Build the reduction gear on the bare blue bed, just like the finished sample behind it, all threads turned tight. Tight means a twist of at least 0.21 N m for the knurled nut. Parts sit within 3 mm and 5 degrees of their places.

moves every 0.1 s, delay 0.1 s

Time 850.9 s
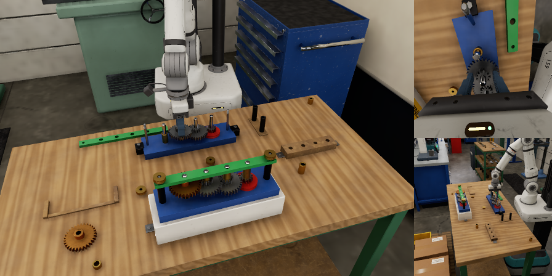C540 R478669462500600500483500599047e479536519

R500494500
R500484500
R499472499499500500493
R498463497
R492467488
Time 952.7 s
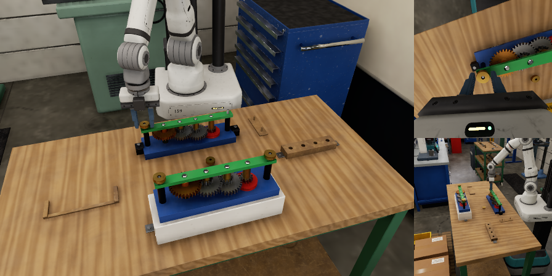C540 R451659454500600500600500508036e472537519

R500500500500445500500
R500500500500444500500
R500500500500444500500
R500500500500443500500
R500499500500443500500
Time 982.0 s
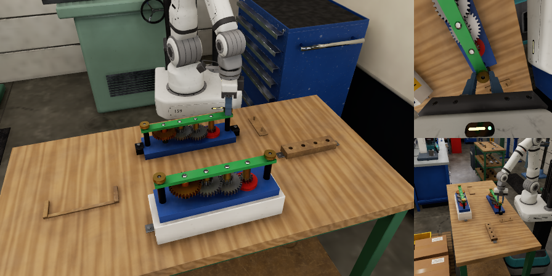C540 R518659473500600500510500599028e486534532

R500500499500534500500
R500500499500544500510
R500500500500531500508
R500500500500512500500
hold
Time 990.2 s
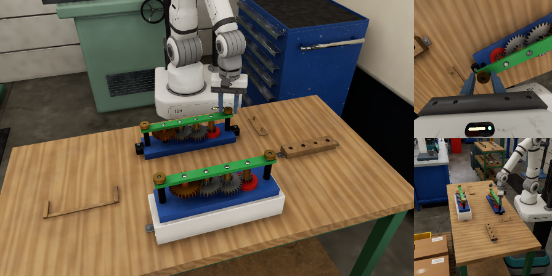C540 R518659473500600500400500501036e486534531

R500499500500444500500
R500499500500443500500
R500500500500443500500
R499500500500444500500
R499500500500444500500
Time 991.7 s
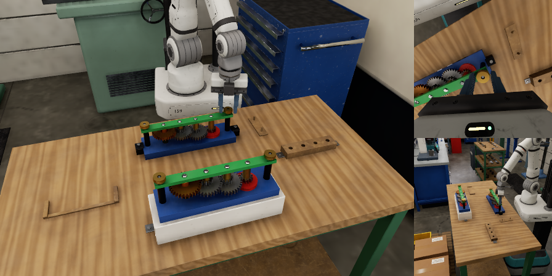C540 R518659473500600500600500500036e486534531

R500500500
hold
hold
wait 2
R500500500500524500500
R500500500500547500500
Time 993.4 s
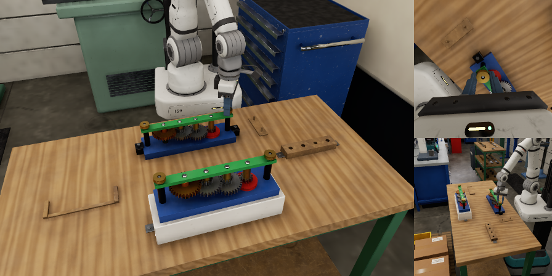C540 R518659473500600500465500406029e486534531

R501500499499557500500
R501500499500557500500
R500500499500556500500
R500500499499556500500
R500500499499557500500
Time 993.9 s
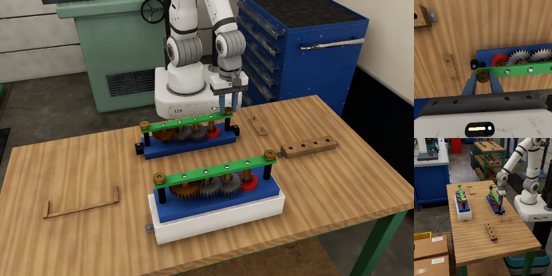C540 R518659473500600500403500474029e486534531

R500500499500557500500
R500500499500556500500
R500500499500556500500
R500500499500557500500
R500500499500557500500
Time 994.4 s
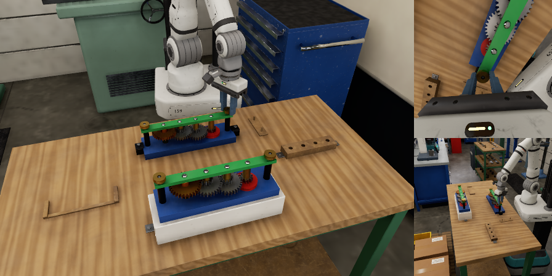C540 R518659473500600500438500578029e486534531

R500500499500556500500
R500500499500556500500
R500500499500557500500
R500500499500553500510
R500500500500533500507
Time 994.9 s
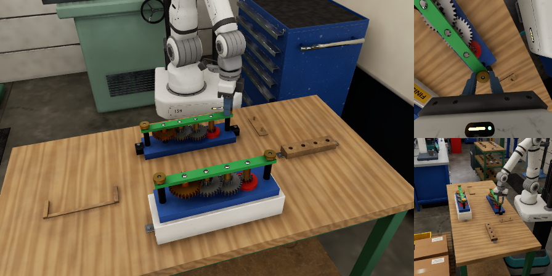C540 R518659473500600500538500592029e486534531

hold
R500500500500502500500
R499500500500496500500
R499500500500477500500
R500500500500456500500
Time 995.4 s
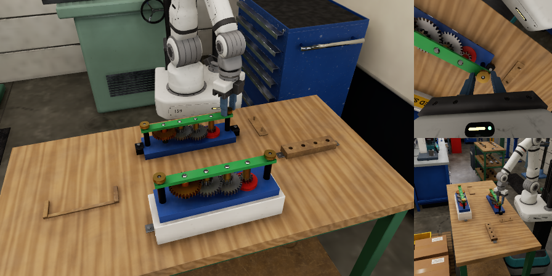C540 R518659473500600500562500579036e486534531

R500500500500447500500
R500500500500445500500
R500500500500445500500
R500500500500445500500
R500500500500445500500
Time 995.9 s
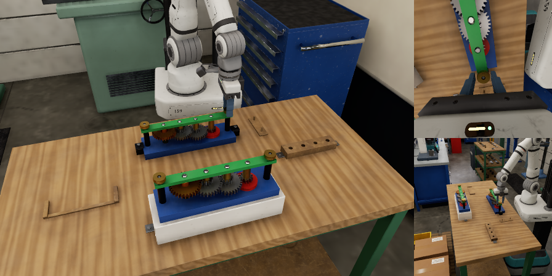C540 R518659473500600500474500596036e486534531

R500500500500445500500
R500499500500445500500
R500499500500445500500
R500500500500445500500
R500500500500445500500
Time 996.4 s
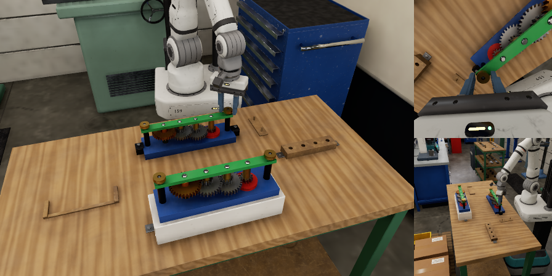C540 R518659473500600500407500536036e486534531

R500500500500445500500
R500500500500445500500
R500500500500445500500
R500500500500445500500
R500500500500445500500
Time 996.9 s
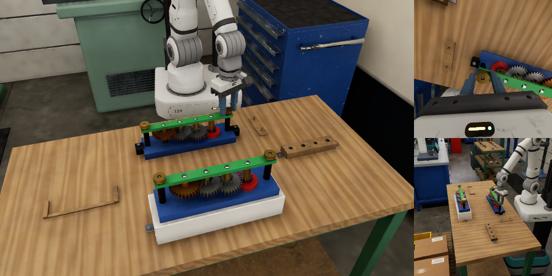C540 R518659473500600500428500431036e486534531

R500500500500445500500
R500500500499445500500
R500499500499445500500
R500499501500445500500
R500500500500449500464
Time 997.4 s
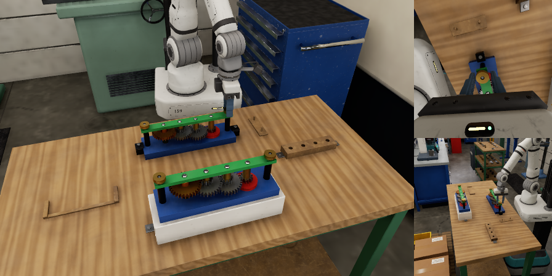C540 R518659473500600499523499403036e486534531

R500500500500468500500
hold
R500500500500498500500
hold
hold
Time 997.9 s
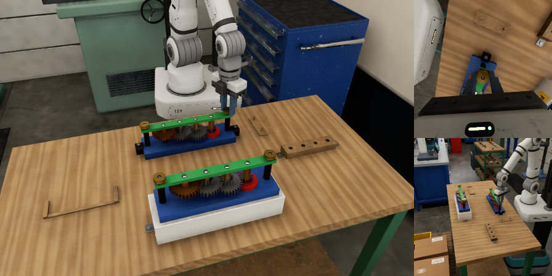C540 R518659473500600500566500425029e486534531

R500500499500524500500
R500500499500547500500
R500500499500555500500
R500500499500556500500
R500500499500556500500
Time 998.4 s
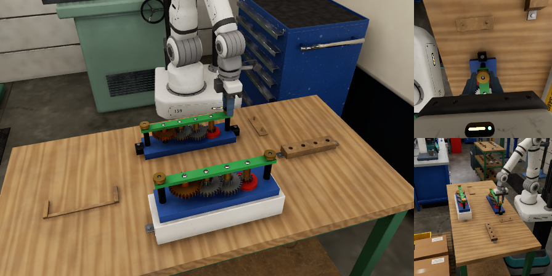C540 R518659473500600500518500402029e486534531

R500500499500556500500
R500500499500556500500
R500500499500556500500
R500500499500556500500
R500499499500556500500
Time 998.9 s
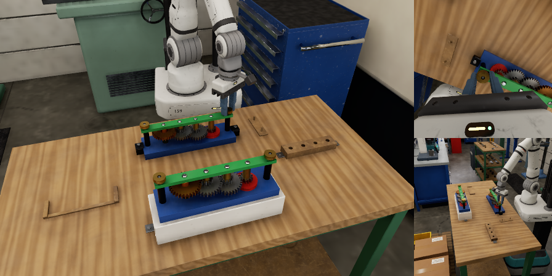C540 R518659473500600500424500435029e486534531

R500499499500556500500
R500499499500556500500
R500499499500556500500
R500499499500555500500
R500499499500545500500
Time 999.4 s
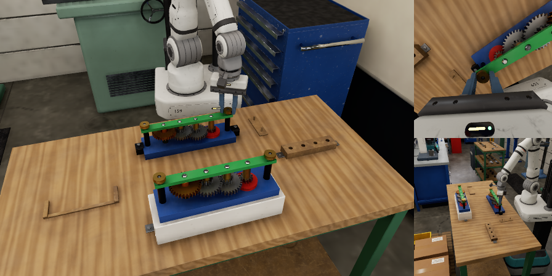C540 R518659473500600500406500533029e486534531

R500499499500533500500
R500499499500524500500
R500499499500519500500
R500499499500517500500
R500499500500517500500
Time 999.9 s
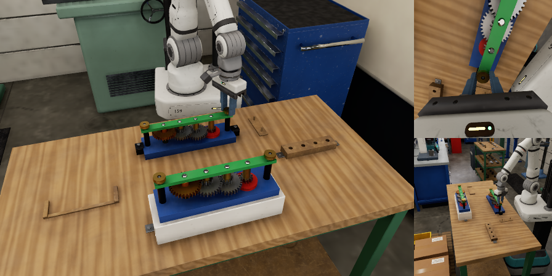C540 R518659473500600500441500580029e486534531

R501499500499517500500
R501499500500516500500
R501499500500512500500
R500500500500498500500
hold
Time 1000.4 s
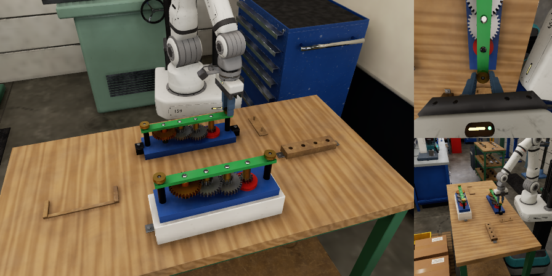C540 R518659473500600500464500593028e486534531

hold
hold
hold
R500500500500499500514
hold
hold
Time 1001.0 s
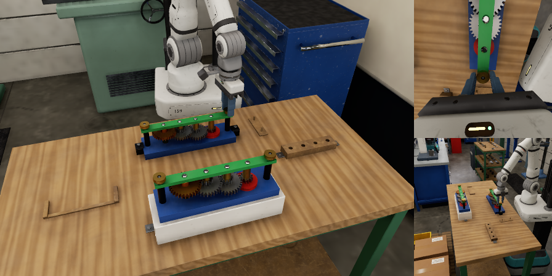C540 R518659473500600500460500592036e486534531

hold
R500498500
R500491500
R500481500
R500468500
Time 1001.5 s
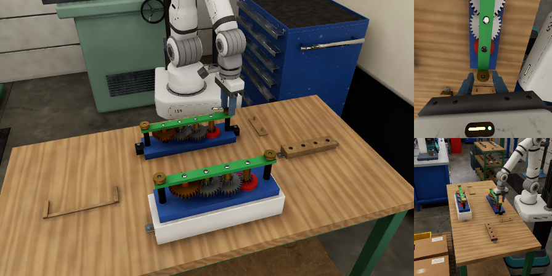C540 R518657473500600500459500591042e486534532

R500458500
R500453500
R500455501
R500472501
R500491500
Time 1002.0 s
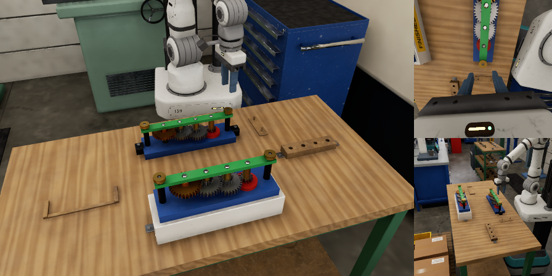C540 R518635473500600499459500591042e479534546

hold
hold
hold
hold
hold
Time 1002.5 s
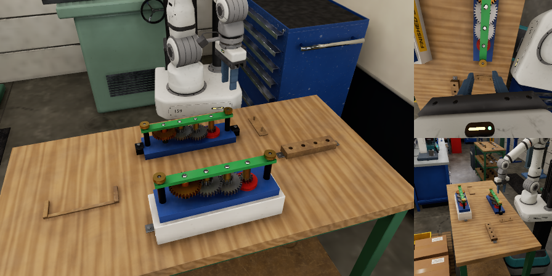C540 R518634473500600500459500591042e478534546

hold
hold
hold
hold
hold
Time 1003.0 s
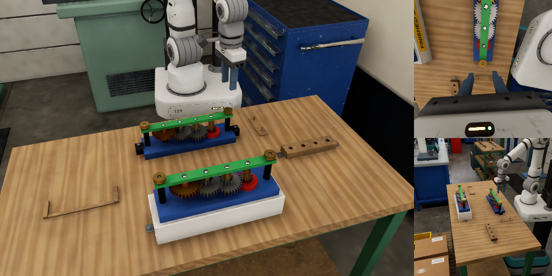C540 R518634473500600500459500591042e478534546

done
